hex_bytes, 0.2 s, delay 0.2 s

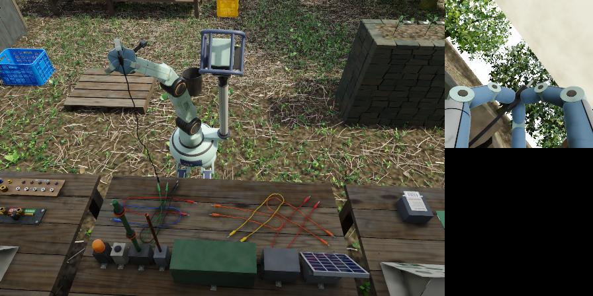R -307 471 792, 25 -51 -82, -90 -44 0, 10, tips 0 -14 132, 10 5 131, -11 6 132. Base. Camera 1359, 0 74 67, 100 0 0

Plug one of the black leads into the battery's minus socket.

800800800800800800FFF800800800800800800800800800800800800
